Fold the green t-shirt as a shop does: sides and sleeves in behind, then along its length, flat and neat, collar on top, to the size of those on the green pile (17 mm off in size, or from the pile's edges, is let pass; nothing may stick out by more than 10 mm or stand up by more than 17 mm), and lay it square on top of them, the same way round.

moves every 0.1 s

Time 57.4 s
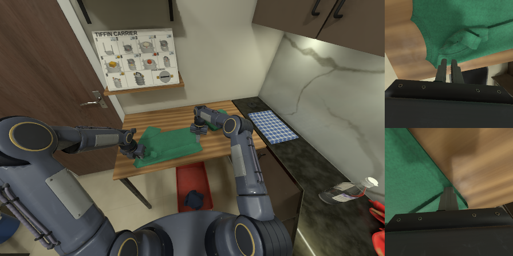C546 R511679388495597475598500478000e547592337 L427664348504598517600497494009e417549284 E493546

R500499508494496501500 L497501497503503501503
R500499509494496501500 L498501497503503501503
R500497507495497501500 L498501497503503500497
R500490503499497501500 L498501497503503500500
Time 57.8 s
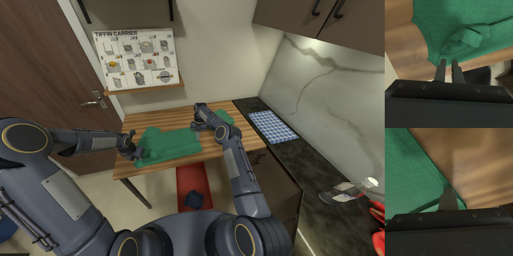C546 R511678392494594467599500483000e540605339 L426665347504598521599498489012e416549283 E493546

R499483501502496500500 L498501497503503500488
R499479500504496499500 L499501497502503501500
R499480499504496499500 L499501497502503501500
R500479499504496500500 L499501498502502500500
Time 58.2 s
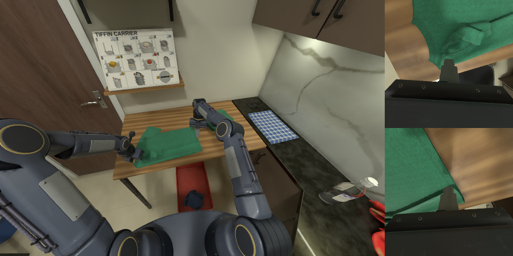C546 R511669393497596472599500489000e541598338 L425666346504597525599500484000e415549282 E493546

R499480499504496500500 L499501498502502500500
R500488499 L500500498
R501496499
hold
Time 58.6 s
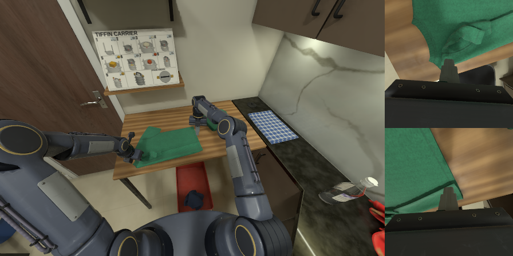C546 R511665393498597474600500492000e542593337 L425666346505597526599500483000e415549281 E493546

hold
R495498496502497501500 L500500499500501500500
R490496492505494503500 L500501499501502500500
R488494490506492504500e511481494 L500501500501503499500
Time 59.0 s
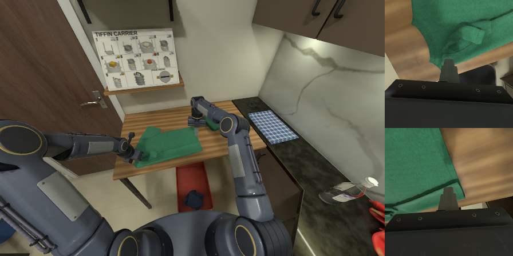C546 R508664391497598479600503498000e543589336 L425667346505596526598500481000e414549281 E493546

R487494490506491505500 L501501500501504499500
R485495490507490505500 L500501500502504500500
R484495488508489505500 L500501500502504500500
R482495486508488506500 L500502500502505499500
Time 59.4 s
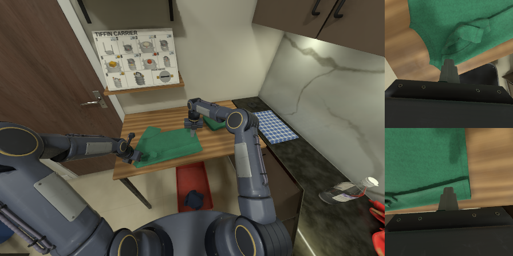C546 R501662386492599488598510515000e547580332 L425667346508596528597499475000e412550281 E493546

R480495486508488507500 L500502500502505499500
R480497486509487507500 L500502500501505499500
R479498485509486507500 L500502500501506500500
R478498484510486507500 L500502500502506500500
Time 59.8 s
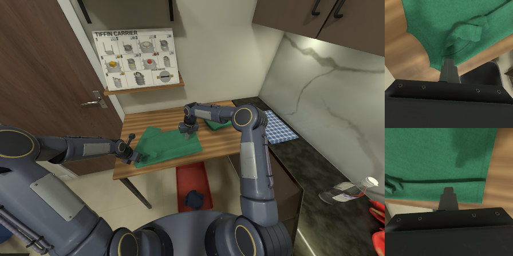C546 R491661381483599499592516536000e550573329 L424669347511595529594499466000e408552281 E493546

R478499485510486507500 L499502500502506499500
R476500484510486507500 L500502500502506499500
R476501483510486507500 L500502500502506499500
R477503483510485508500 L500503500502506499500
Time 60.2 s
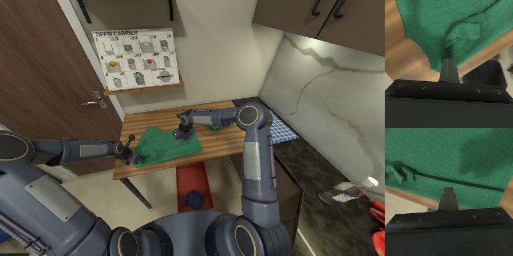C546 R481662374472595509580518558000e552569326 L424670347516594531591499458000e404554280 E493546

R477504483510485508500 L500503500502506499500
R477505483510486507500 L500502501502506499500
R476506483510485507500 L500502500502505499500
R478507484510486507500e500507505 L500502500502505499500
